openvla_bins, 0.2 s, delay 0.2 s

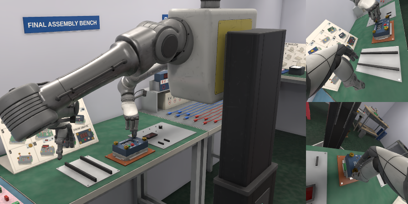R -88 145 1433, 0 96 28, 19 27 -94, 7, tips 16 34 135, 17 67 135, 7 48 68, -11 46 60. L -329 180 1173, 0 96 28, -3 28 -96, 84, tips 11 -1 133, 26 -101 135, 7 -101 135, -11 -43 71. Base. Camera 1418, 0 -96 -28

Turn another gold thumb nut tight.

128 128 128 128 46 105 27 128 125 128 128 131 128 128 128 128 128 128 128 128 128 128 128 128 128 206 128 128 128 128 128 128 128 128 128 128 128 128 128 128 128
